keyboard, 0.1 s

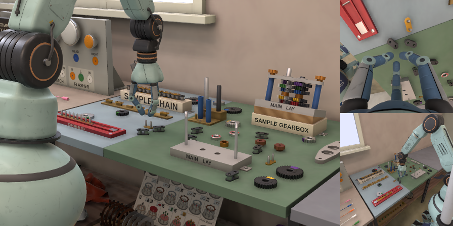R -69 402 1419, -1 100 2, 100 1 -1, 16, tips 0 -16 147, 14 8 147, -14 8 147. Base. Camera 480, 0 28 96, 100 1 0

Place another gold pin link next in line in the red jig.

> d20 r2 s10 e4 x1
